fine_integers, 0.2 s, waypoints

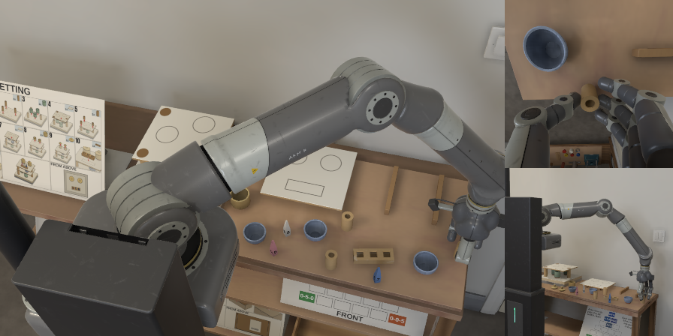R 421 -550 61, 0 0 -100, 99 -13 0, 25, tips 0 -24 175, 30 22 177, 0 24 178, -30 22 177. Camera -404 -336 1302, 60 21 -77, 25 -97 -7
42055,-54968,6101,23594,20702,-13,2469,0,-2395,17493,3034,2235,17714,0,2404,17827,-3034,2214,17747

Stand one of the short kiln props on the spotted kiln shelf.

42072,-54829,7460,23591,20703,-15,969,0,-1442,17198,3034,1779,17669,0,1542,17591,-3034,1770,17603
